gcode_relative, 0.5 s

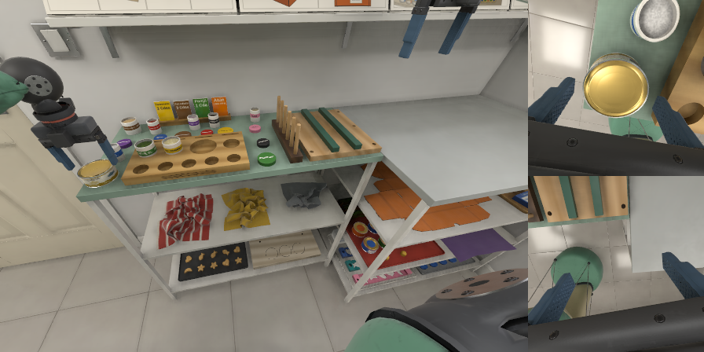R 505 -542 308, 0 0 -100, 0 -100 0, 110. L 706 266 57, 0 0 -100, -14 -99 0, 98. Base. Camera 137 -30 398, 70 -25 -67, -34 -94 0

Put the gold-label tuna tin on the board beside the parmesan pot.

T2 G91 G1 X-0.4 Y0.7 Z-18.9
